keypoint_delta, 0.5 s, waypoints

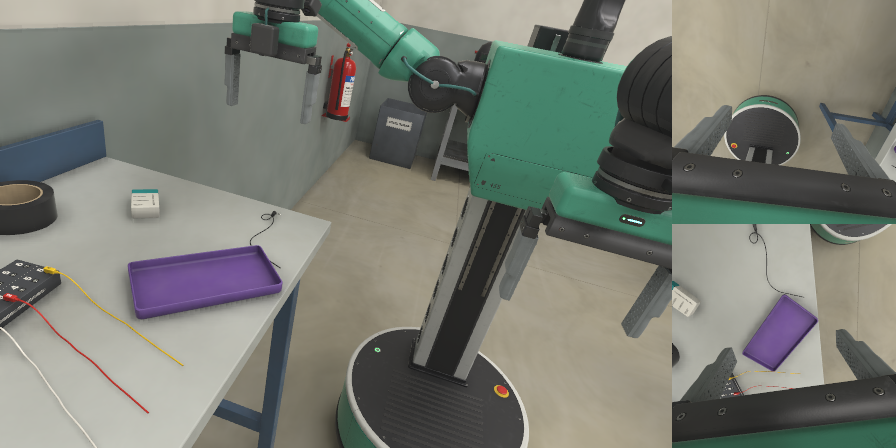R -75 168 646, 0 100 0, 96 0 -28, 110. L 274 229 328, 0 100 0, -96 0 28, 110. Camera 447, 8 48 87, 99 -17 0

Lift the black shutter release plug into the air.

R505518512567501482436501519 L500500500
